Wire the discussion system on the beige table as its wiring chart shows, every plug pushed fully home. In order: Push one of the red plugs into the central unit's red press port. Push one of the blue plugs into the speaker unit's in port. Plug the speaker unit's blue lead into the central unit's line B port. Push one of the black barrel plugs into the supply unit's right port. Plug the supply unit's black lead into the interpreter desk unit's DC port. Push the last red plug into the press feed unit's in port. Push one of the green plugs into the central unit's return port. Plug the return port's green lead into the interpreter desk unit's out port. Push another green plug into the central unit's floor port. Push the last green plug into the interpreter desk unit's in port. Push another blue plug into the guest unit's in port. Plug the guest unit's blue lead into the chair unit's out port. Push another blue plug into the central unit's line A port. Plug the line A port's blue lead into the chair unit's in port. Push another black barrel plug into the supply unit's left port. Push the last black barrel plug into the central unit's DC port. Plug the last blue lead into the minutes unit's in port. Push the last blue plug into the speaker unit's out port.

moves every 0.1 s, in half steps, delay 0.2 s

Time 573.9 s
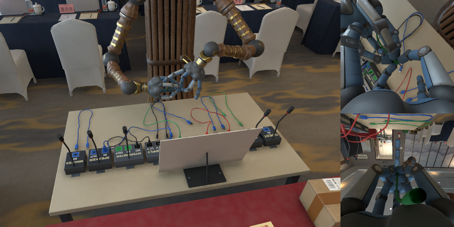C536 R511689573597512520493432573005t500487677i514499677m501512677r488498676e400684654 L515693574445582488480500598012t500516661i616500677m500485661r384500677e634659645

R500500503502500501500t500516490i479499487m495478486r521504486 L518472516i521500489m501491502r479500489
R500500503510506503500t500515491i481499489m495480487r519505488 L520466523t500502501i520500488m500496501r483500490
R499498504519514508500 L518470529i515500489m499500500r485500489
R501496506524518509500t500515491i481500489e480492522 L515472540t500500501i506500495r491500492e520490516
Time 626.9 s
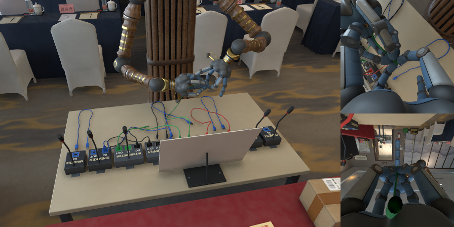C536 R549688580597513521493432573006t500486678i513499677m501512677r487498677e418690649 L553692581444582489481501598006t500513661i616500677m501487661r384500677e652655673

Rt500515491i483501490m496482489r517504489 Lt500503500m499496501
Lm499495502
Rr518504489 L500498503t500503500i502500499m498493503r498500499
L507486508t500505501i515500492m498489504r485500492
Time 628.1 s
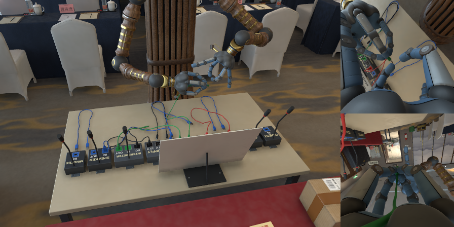C536 R549688580598515509507419558006t500487677i513500677m500513678r487499677e414690654 L559683592444582488480501598024t500521662i642500661m500478663r355500658e656651681

R498498503525518504500e464488500
R498498503525518504500m496472480r526505482e453480488 Li503500497
R496498505523520503500
R496498505524520501500e467486497 Li503500497
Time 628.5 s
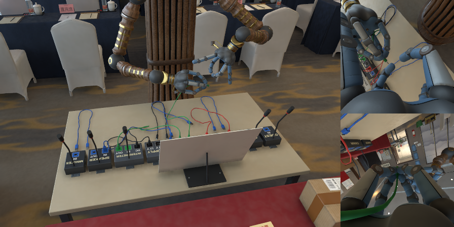C536 R549688580598518499517409538006t500488677i513500677m500513678r487499677e408688656 L560681597444582488480501598024t500521662i641500662m500478663r354500658e658650687

R498498506523518500500e466482486 Li503500497
R499498504513510500500i473500481m500473481r526501482 Li506500494
hold
Rt500516490i476500484m500476484r523502485
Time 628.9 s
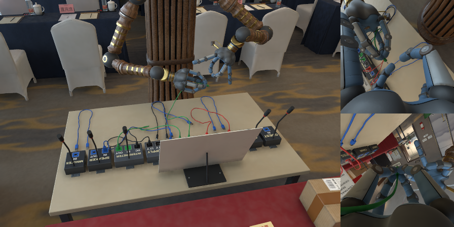C536 R549688581597521489522404519005t500488677i513500677m500513677r487498677e399683654 L560680597444582489481500598024t500521662i639500664m500478663r354500658e658650686

R499500502500500500500t500512493i482500488m499481488r518502489
hold
R491498498500500503500 L499500502498502499500
R461498479504504511500r518502489 L506504499493512492500
R429498457509506517500 L512506494487522487500
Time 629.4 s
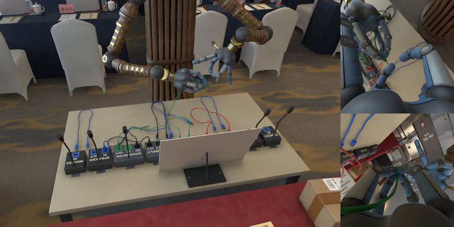C536 R548688581597521488523404519006t500487678i513499677m501513677r487498677e399683654 L560681597444582489481500598024t500521662i640500663m500478663r354500658e658650686

R414498447510508520500t500513492i480501487m499480487r519502488 L515508491485528483500
R413498446510508523500t500515490i477501485m499477485r522502486e465472480 L515510491485528483500
R414498447510510523500t500513492i480501487m499480487r519502488e467472477 L516510492487528484500
R417498447510510520500t500515491i478500485m499477485r521502486e465470473 L518510494488530483500
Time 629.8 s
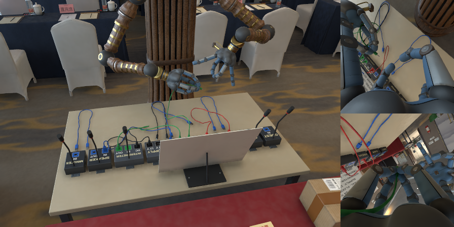C536 R536688573594532486534407512006t500487678i513499677m501513677r487498677e392679651 L563682596450586490496509599024t500521662i640500663m500478663r354500658e660647683

R415498446510510520500t500517489i475500482m499474482r524502483e464466469 L518510494488530483500
R414498447510510523500t500518488i473500481m499473481r526502482e463462466 L515510494490530484500
R414498447510510523500t500516490i476500484m499476484r523502485 L516508492490530484500
R417498447508510522500t500518488i473500481m499473481r526502482 L516508492490530484500
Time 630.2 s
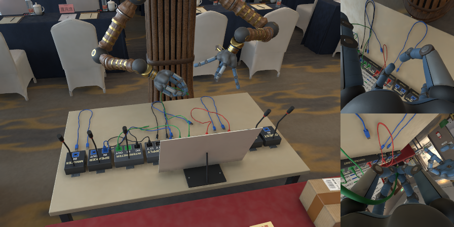C536 R514689559584551482552414501006t500487677i513500677m501513677r487498677e382670644 L568686593459591492523519595024t500521662i640500663m500478663r354500658e663639676

R415500446508512522500t500516490i476500484m499476484r523502485 L518510494490530484500
R417500447508512522500t500513492i480500487m499479487r519502488 L518510494491532485500
R417498447505512522500i481500488m499481488r518502489 L518510494494532485500
R417498447505512522500i480500487m499479487r519502488 L515510494494530485500
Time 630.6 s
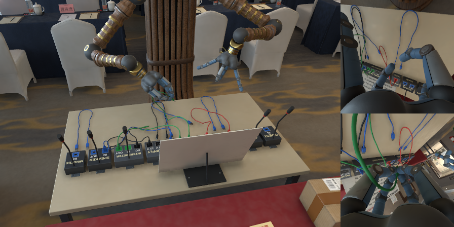C536 R497690548574564480563423491005t500487677i513500677m501513677r487498677e376663639 L571688592468594493545522587024t500521662i640500663m500478663r354500658e665634672

R415498446508514522500e473446461 L515510494494530485500e506466467
R417498447508514522500i481500488m499481488r518502489e475446460 L518510494494532485500
R416500449505512522500e481448462 L519508492496532486500
R417500447505514522500i480500487m499479487r519502488e483450464 L518510494497532485500
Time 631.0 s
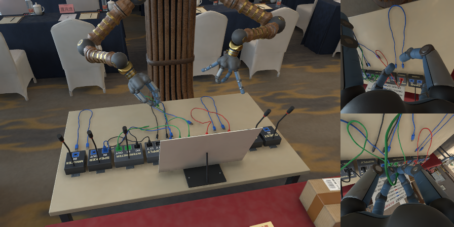C536 R475690534559578478575437479006t500487677i513500677m501513678r487498677e368649630 L576691590478597496570519569024t500521662i640500663m500478663r354500658e667626664

R423502446505514522500 L517510495497534485500
R427504445504514524500t500515491i477500485m500477485r522502486 L518510494498534486500
R440512440506516525500t500513492i480500487m500479487r519502488 L518510494500532487500
R455522434505518527500t500515491i477500485m499477485r522502486 L518510494500532487500
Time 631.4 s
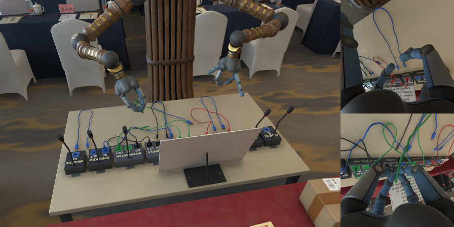C536 R456691522543587477581451468006t500487677i513500677m501513678r487498677e365639622 L580693588488599498587512548024t500521662i640500663m500478663r354500658e667619658

R476534427503518528500t500517489i475500483m499474482r524502484e536462419 L516510492500532487500
R488542424504520531500t500518488i474500481m499473481r526502482 L518510494500530487500
R496544431502520530500 L511506499502518491500
R501544440502518527500i474500482 L504500501500506497500
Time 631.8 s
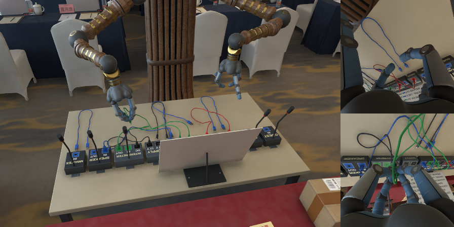C536 R447698506522595477584469455006t500487677i513500677m501513677r487498677e372631605 L584696586498600500597502525024t500521662i640500663m500478663r354500658e666614652

R502540453
R504536465498504506500t500518488i473500481
R501524483
hold
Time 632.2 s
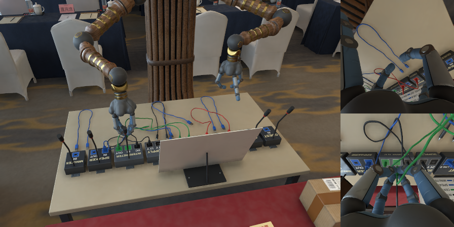C536 R446708493506597478583483446005t500487677i513500677m500513677r487498677e383630595 L586697585500600500598500519024t500521662i640500663m500478663r354500658e666613651

Rt500516490i476500484m500475484r523502485
Rt500512493i481500489m500481488r518502489
hold
Ri481500488
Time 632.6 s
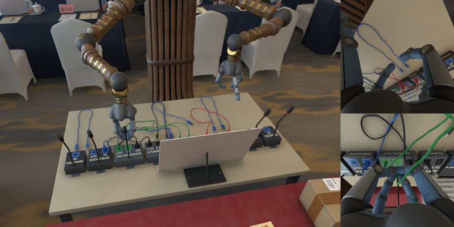C536 R446710491505597477582483446006t500487677i513500677m501513677r487498677e384631594 L585696585500600500598500519024t500521662i640500663m500478663r354500658e666613651

R502500501
hold
R502498501
hold
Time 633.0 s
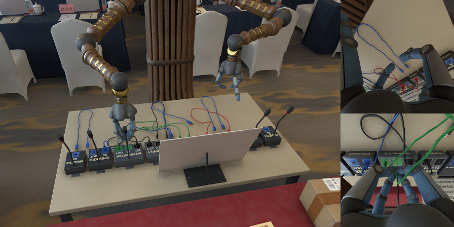C536 R446710491505597476583483446006t500487678i513500678m501513678r487498677e384631594 L585696585500600500598500520024t500521662i640500663m500478663r354500658e666613651

Ri482500489m499482489r517502490
R500498503
R503504500
R504512495
R503518492e516500487
R503518492
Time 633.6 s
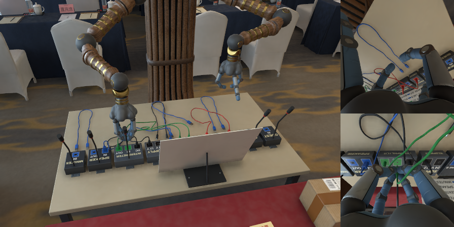C536 R447711491505597477582483446006t500487678i513500678m500513678r487498677e385632594 L585696585500600500598500520024t500521662i640500663m500478663r354500658e666613651

R502516497499500502500
R502514501
R500512503
R499510502
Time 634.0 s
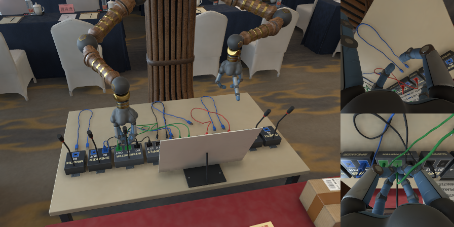C536 R447716489504597476583483446006t500487678i513500678m500513678r487498677e387632593 L585696585500600500598500520024t500521662i640500663m500478663r354500658e666613651

R499508502
R502506501t500514492i480500487m500479487r519502488
Rt500515491i477500485m500477485r522502486
Rt500517489i475500482m500474482r525502483
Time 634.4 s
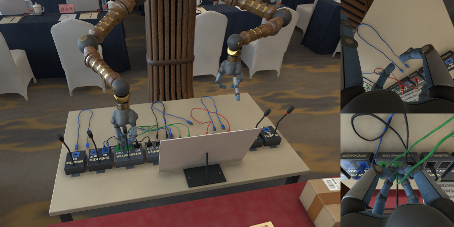C536 R447717489504597476583483446006t500487678i513500678m500513678r487498677e387633593 L585696585500600500598500520024t500521662i640500663m500478663r354500658e666613651

Ri475500483r524502484
R499508502t500524483i466500473m499465473r533502474
R499516502t500525482i464500471m499463470r536502472 L499498502
R500524503t500525482
R500526503t500525482i464500471r536502472
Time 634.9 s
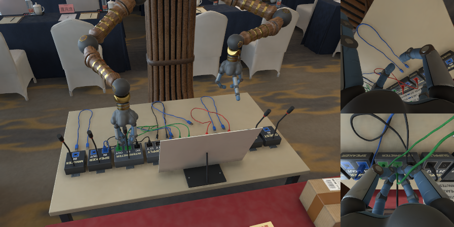C536 R447717489504597476583483446005t500488677i512500677m500513677r488498677e388634593 L585696585500600500598500520024t500521662i640500663m500478663r354500658e666613651

R500526503
hold
hold
hold
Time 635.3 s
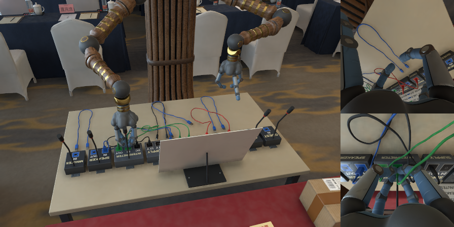C536 R447720489504597476583483446005t500488677i512500677m500513677r488498676e388635593 L585696586500600500598500520024t500521662i640500663m500478663r354500658e666613651

hold
hold
hold
R502510501 L461500487500498500500
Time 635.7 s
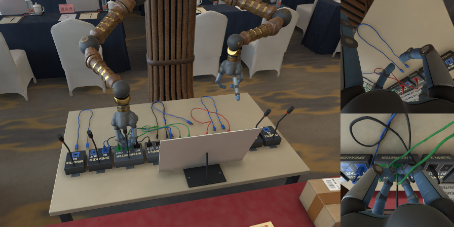C536 R447720489504597476583483446005t500488677i512500677m500513677r488498676e388635593 L585696586500600500598500520024t500521662i640500663m500478663r354500658e666613651

R502504501i465500472m500463471r535502472 L424500473500496500500e456514427
Rt500517488i474500481m500472480r526502481 L408500468501494498500e446514414
R499502502t500504496i491500494m500490493r509502494 L408500471500494500500e442514419
R500488503t500489502i510500502m500510501r490502502 L411500473500496500500
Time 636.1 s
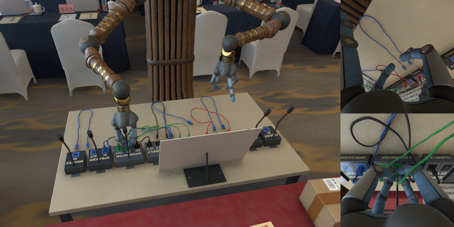C536 R447720489504597476583483446005t500488677i512500677m500513677r488498676e388635593 L575697581500600500598500522024t500521662i640500663m500478663r354500658e661615643

R500472503500502500500t500482502i517500502m500517501r483502502 L414500473498496499500
R502466501500514500500t500482503i519500502m500518502r481503503 L414500473497496500500
R500476503501530498500t500486502i516500502m500510502r489501502e510492487 L411500473499496502500
R502486504501536498500t500492501i510501501m500502501r497500501 L413500472499494502500
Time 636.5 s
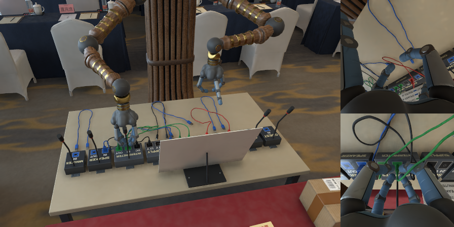C536 R447715489503597476580484442035t500472679i527499678m500527678r473500678e387633593 L553697574501600500597499526024t500521662i640500663m500478663r354500658e644619622

R503492502500536500500t500496500r502500500 L414502470499494502500e428508443
R506494502502536501500t500500499i501502500 L415502471499496502500e425504446
R504492501502536501500t500502500i498502500 L415500471497496500500e424506451
R503488502499536502500t500505500i497502500 L414500473497494500500e422506454
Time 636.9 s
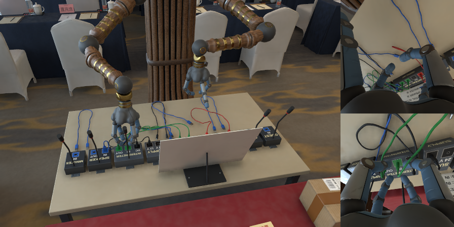C536 R447714489497597477561484422044t500465679i536499679m500529679r471500679e390633591 L533697567501600501595499530024t500521662i640500663m500478663r354500658e627621609

R504484508497536500500t500505500i495502499 L420500475499496502500
R509470517497528500500i495502499 L453498486499498502500
R513456526499518502500t500502500i495503499 L487498497
R520436536i496503499
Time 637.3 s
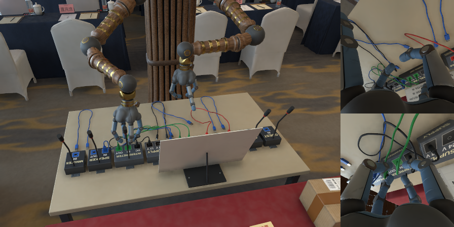C536 R447710491491597478539483410039t500470679i532499679m500529679r471500679e391634591 L517698562501600501594499533024t500521662i640500663m500478663r354500658e612622601

R522428546i497502500e483478499
R518444555504486495500i499499500e472484513
R514468560506472489500e465498528
R510478561506466487500e463506534
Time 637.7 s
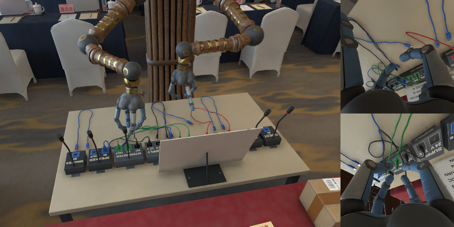C536 R452697500492597478540483410038t500471679i528502679m500529679r471500679e386631593 L517698562500600500594500533024t500521662i640500663m500478663r354500658e613622601

R512478563507466485500e464508536
R512478563504466485500e466508537
R513478561504466485500
R511482554502464484500
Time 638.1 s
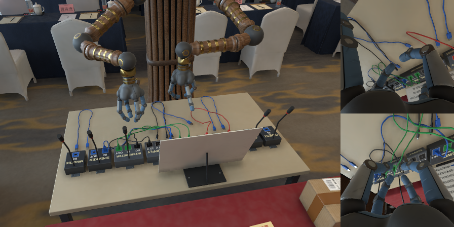C536 R454692513507598480559480422038t500471679i528500678m500529679r471500679e377633602 L517698561501600500594499533024t500521662i640500663m500478663r354500658e613622601

R508484547500464484500
R505488542500466484500
R503490535500466484500
R501492531497466485500
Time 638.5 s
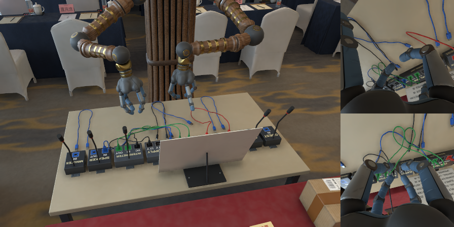C536 R456689523521596483573473437038t500471679i528500679m500529679r471500679e372635609 L517698561500600500594500533024t500521662i640500663m500478663r354500658e613622601

R499494530495468483500e483510535
R500494528494470482500
R502492530492468484500
R501494531492468484500
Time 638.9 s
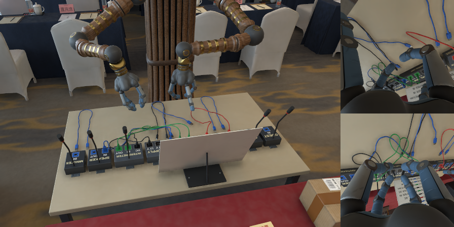C536 R457688530538592488583461460038t500471679i528500678m500529679r471500679e366638620 L517698561500600500594500533024t500521662i640500663m500478663r354500658e613622601

R499494530491470483500
R500494528489472481500
R502494530489472481500
R502494530488470483500
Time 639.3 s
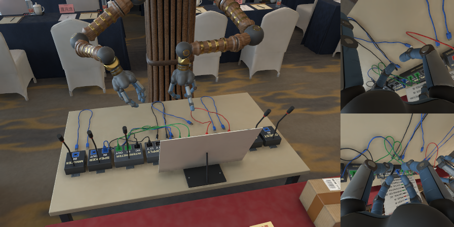C536 R457687536550586491584449481038t500471679i528500678m500529679r471500679e365642626 L517698561500600500594500533024t500521662i640500663m500478663r354500658e613622601

R502494530488472483500e499518527
R500494528486472482500
R502494530485472480500
R502494530485474480500
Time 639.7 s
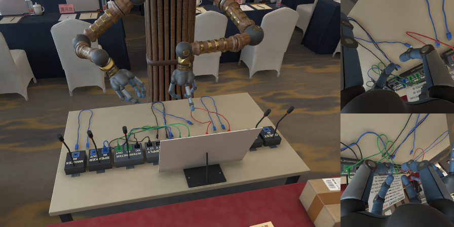C536 R458685542563578496578437505038t500471679i528500678m500529679r471500679e364647635 L517698561500600500594500533024t500521662i640500663m500478663r354500658e613622601

R502494530484476482500
R502494530482476481500
R502494530482476481500
R502494530482476481500
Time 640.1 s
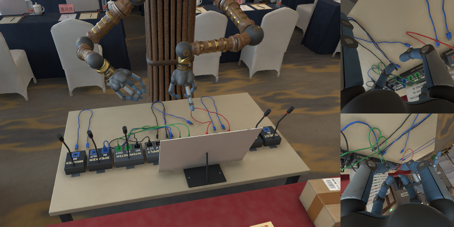C536 R458684549575566500563428531038t500471679i528500678m500529679r471500679e367655644 L517698561500600500594500533024t500521662i640500663m500478663r354500658e613622601

R502496530481478480500
R500496528479480478500e517526524
R502494530481480480500
R502494530481480480500
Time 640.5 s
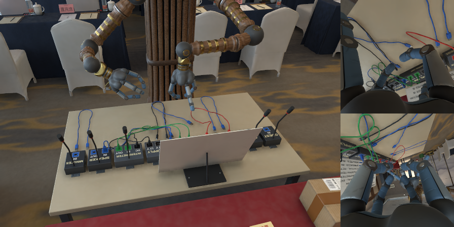C536 R459683555584553504544426552038t500471679i528500678m500529679r471500679e371662651 L517698561500600500594500533024t500521662i640500663m500478663r354500658e613622601

R502496527481482480500
R501498518487490487500
hold
hold
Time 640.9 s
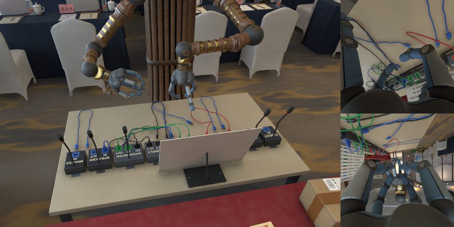C536 R459682560590542508527430566038t500471679i528500678m500529679r471500679e375667656 L517698561500600500594500533024t500521662i640500663m500478663r354500658e613622601

R502498501
hold
hold
hold
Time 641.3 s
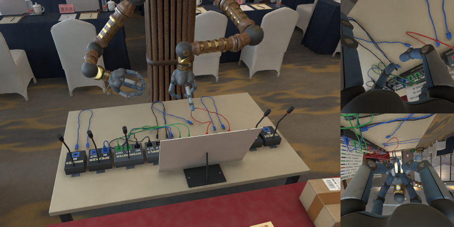C536 R459682560590542508527430566038t500471679i528500678m500529679r471500679e375667656 L517698561501600500594499533024t500521662i640500663m500478663r354500658e613622601

L503500502
hold
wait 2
B500503500
B500513500
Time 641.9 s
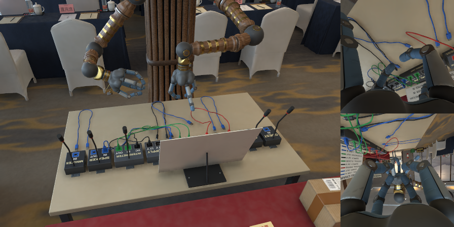C536 R459682560590542508527430566038t500471679i528500678m500529679r471500679e375667656 L517698561500600500594499533024t500521662i640500663m500478663r354500658e613622601

B500527500
B500539500
B500549500
B500557500
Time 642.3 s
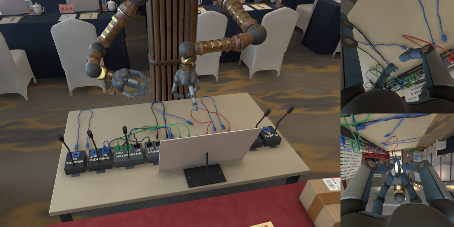C536 R469682562590542508527429566038t500471679i528500678m500529679r471500679e385667658 L527698563501600500594499533024t500521662i640500663m500478663r354500658e624622604

L500498503 B500560500
B500559500
B500555500
B500548500
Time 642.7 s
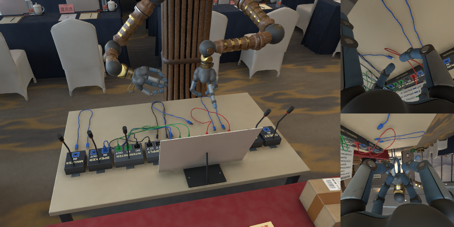C536 R492681567590543508527430566038t500471679i528500678m500529679r471500679e405667662 L550698568500600500594500533024t500521662i640500663m500478663r354500658e643622608

B500538500
B500527500
B500513500
hold
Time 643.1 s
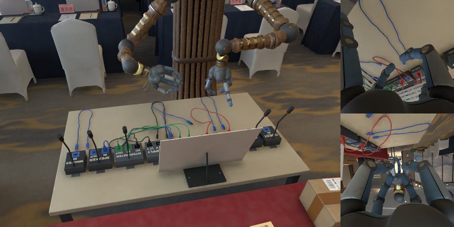C536 R512681571590543508528430566038t500471679i528500678m500529679r471500679e425667666 L570698572500600500594500533024t500521662i640500663m500478663r354500658e663622611

hold
hold
hold
hold
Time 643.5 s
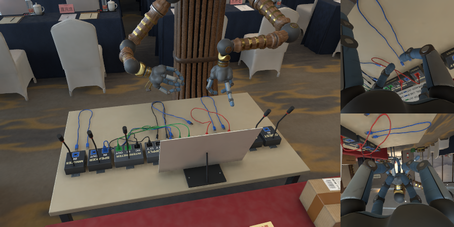C536 R512682571590542508527429565038t500471679i528500678m500529679r471500679e429667667 L570698572501600500594499533024t500521662i640500663m500478663r354500658e666622612

hold
hold
hold
L507528478
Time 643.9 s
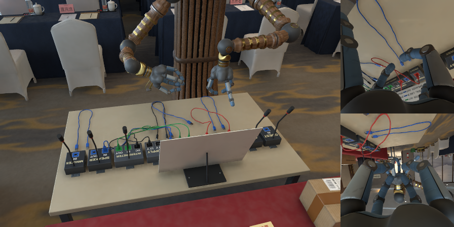C536 R513682571590543508527430566038t500471679i528500678m500529679r471500679e429667667 L571698572500600500594500533024t500521662i640500663m500478663r354500658e667622612

L516556457
L517572460
R503498502 L514576470e485528506
L507582485e484532508
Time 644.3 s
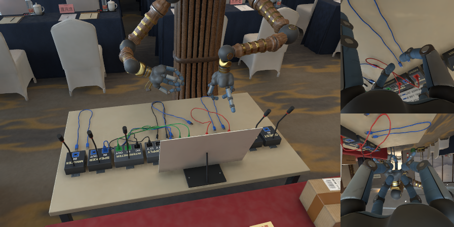C536 R513682571590542508527430566038t500471679i528500678m500529679r471500679e429667667 L573708565501600501594499533024t500521662i640500663m500478663r354500658e664626613

L502580497e484536510
L502550501
hold
L502498501
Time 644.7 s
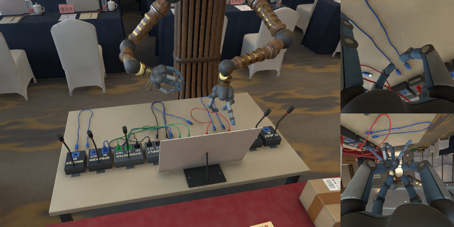C536 R513682571590542508527430566038t500471679i528500678m500529679r471500679e429667667 L574724563501600501594499533024t500521662i640500663m500478663r354500658e661633615

hold
L500504503t500498500m500503500
L499534502499504502500t500499499i505500495m500503498
L497562500499508502500t500495497i503500498m500508495r503500502
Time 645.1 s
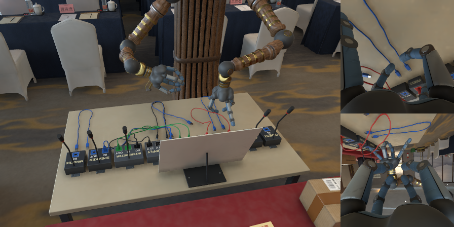C536 R513682571590542508527430566038t500471679i528500678m500529679r471500679e429667667 L574725563501600500594499533023t500521662i640500663m500478663r354500658e662633615

L500562500t500499500i506500495m500502499r500500499
L502546501t500497498i503500497m500505497r502500501e483516502
L500524503t500501502i503500497m500498503r497500498
Lt500499500i501500499m500501500r500500501
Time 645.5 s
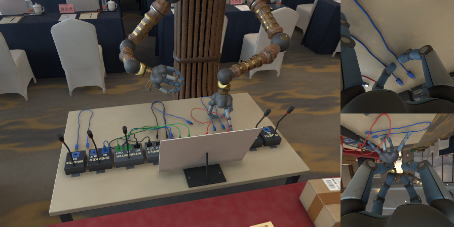C536 R513682571590542508527430566038t500471679i528500678m500529679r471500679e429667667 L573737562500600500596500530015t500518661i644500660m500484660r356500659e658638616

Lt500502502i502500498m500497503r499500499
Lt500500502m500500502
Lt500497502i501500499m500503502
hold
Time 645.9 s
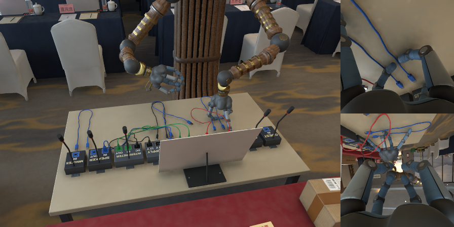C536 R513682571590542508527430566038t500471679i528500678m500529679r471500679e429667667 L573738562500600500596500530014t500517661i645500658m500483661r356500659e658638616

Lt500496500m500504500
Lt500495500m500505500
Lm500505500
Lt500496501m500504501
